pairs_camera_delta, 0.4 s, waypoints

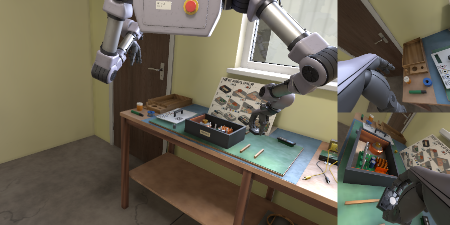R 425 84 1134, -7 94 32, -25 -33 91, 46, tips 15 15 124, 23 76 125, 5 76 125, -12 43 56, -28 40 51. L -196 -292 1370, -6 94 32, -21 30 -93, 96, tips 15 12 123, 26 -105 124, 5 -106 125, -16 -106 122, -40 -102 103. Base. Camera 536, 7 -94 -32

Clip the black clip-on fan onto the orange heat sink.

R: position x=+1 y=-1 z=+0 rotation rx=+0.0 ry=+0.0 rz=+0.1 grip=-15 thumb thumb_x=+5 thumb_y=+45 thumb_z=-16 index index_x=-2 index_y=-24 index_z=-6 middle middle_x=+0 middle_y=-24 middle_z=-8 ring ring_x=+0 ring_y=+0 ring_z=+0 little little_x=+0 little_y=-1 little_z=+0 | L: position x=-1 y=+0 z=+0 rotation rx=+0.0 ry=-0.1 rz=+0.1 thumb thumb_x=+0 thumb_y=+0 thumb_z=+0 index index_x=+0 index_y=+0 index_z=+0 middle middle_x=+0 middle_y=+0 middle_z=+0 | base forward=-29 left=-13 turn_left=+13.5
